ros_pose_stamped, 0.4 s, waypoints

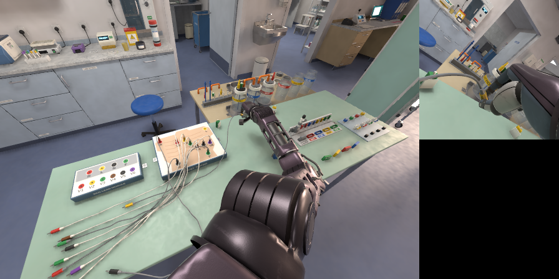R 297 -682 987, 28 -32 -90, 64 -64 43, 1, tips 13 30 105, 13 49 106, 6 38 53, -9 36 47, -18 35 43. Base. Head -56 48. Camera 93 -70 1482, 37 -56 -74, -83 -55 0
pose: {position: {x: 0.2975, y: -0.6817, z: 0.9870}, orientation: {x: 0.902, y: 0.370, z: 0.071, w: 0.209}}
gripper: {position: 0.0012}
thumb: {thumb_x: 0.0128, thumb_y: 0.0300, thumb_z: 0.1046}
index: {index_x: 0.0131, index_y: 0.0494, index_z: 0.1057}
middle: {middle_x: 0.0056, middle_y: 0.0382, middle_z: 0.0527}
ring: {ring_x: -0.0085, ring_y: 0.0361, ring_z: 0.0473}
little: {little_x: -0.0184, little_y: 0.0352, little_z: 0.0432}
base: {forward: 0.0000, left: 0.0000, turn_left: 0.000}
head: {pan: -0.986, tilt: 0.830}

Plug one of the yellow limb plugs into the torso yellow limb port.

pose: {position: {x: 0.3598, y: -0.6522, z: 0.9866}, orientation: {x: 0.928, y: 0.286, z: 0.184, w: 0.154}}
gripper: {position: 0.0000}
thumb: {thumb_x: 0.0138, thumb_y: 0.0406, thumb_z: 0.1013}
index: {index_x: 0.0148, index_y: 0.0389, index_z: 0.1024}
middle: {middle_x: 0.0056, middle_y: 0.0377, middle_z: 0.0529}
ring: {ring_x: -0.0081, ring_y: 0.0356, ring_z: 0.0479}
little: {little_x: -0.0181, little_y: 0.0353, little_z: 0.0434}
base: {forward: 0.0001, left: 0.0001, turn_left: 0.000}
